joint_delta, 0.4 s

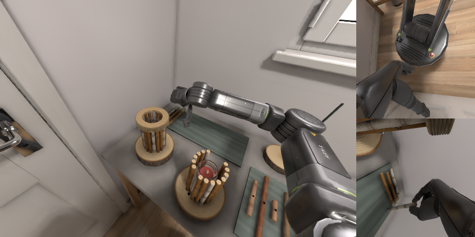R joints 90 57 -76 110 39 -66 1, 619 -290 921, 49 -54 -68, 74 67 0, 0, tips 16 36 125, 16 58 125, 7 44 71, -10 41 63, -21 39 57. L joints 12 62 -43 138 51 -85 -54, 220 262 639, 16 45 -88, 38 79 48, 96, tips 15 12 123, 21 -106 124, 4 -106 125, -13 -107 122, -28 -104 102. Torso joints 180. Base. Head -24 32. Camera 158 -37 1270, 67 -35 -65, -40 -91 7

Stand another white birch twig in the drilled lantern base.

R546556540500716506369500t501511496i502488496m500500496r499500496l501501497 B500500500
